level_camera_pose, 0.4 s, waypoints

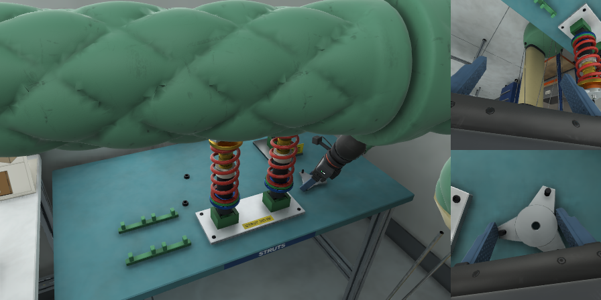R 305 726 908, -42 87 26, 53 0 85, 85. L -246 360 637, 38 86 -34, 67 0 75, 110. Camera 744, 1 55 83, 100 -2 0
R576682477458587526553500585085 L438590409538586466567500575110

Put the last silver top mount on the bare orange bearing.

R573644474458587527554500584076
